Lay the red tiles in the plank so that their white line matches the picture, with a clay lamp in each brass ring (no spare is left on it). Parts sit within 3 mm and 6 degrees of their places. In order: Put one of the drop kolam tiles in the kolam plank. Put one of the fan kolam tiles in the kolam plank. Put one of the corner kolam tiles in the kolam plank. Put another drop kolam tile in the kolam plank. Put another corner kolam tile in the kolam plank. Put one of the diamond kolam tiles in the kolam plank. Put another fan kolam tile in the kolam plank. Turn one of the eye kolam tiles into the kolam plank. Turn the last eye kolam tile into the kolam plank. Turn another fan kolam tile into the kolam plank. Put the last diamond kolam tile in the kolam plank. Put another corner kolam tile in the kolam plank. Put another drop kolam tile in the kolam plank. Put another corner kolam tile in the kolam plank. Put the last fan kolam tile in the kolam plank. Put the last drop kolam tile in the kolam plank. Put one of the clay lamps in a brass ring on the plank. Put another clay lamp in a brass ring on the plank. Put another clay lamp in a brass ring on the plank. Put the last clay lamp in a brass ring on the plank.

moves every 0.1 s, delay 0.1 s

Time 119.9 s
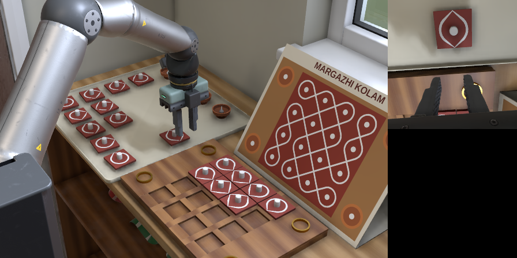C535 R486695542502600497581500558031e442596477

R490508520503500501500
R496505508
hold
hold
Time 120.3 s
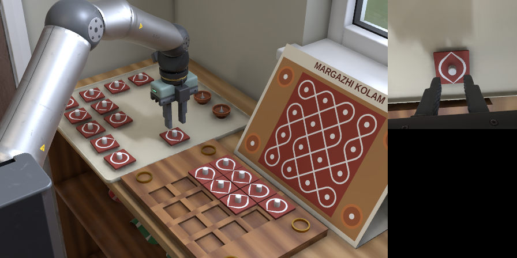C535 R482698550500600500581500558031e442599479

hold
R499502502500501500500
R497506503500502500500
R498513502
R499518501
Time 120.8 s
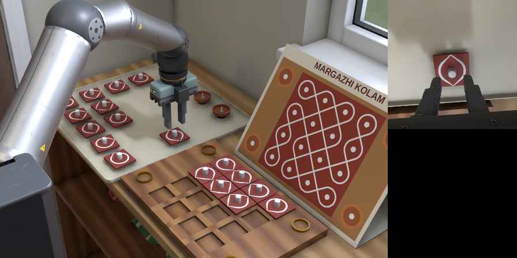C535 R482699551500600501582499557031e442600480

R500517501
R500513500
R500507499
R500502500
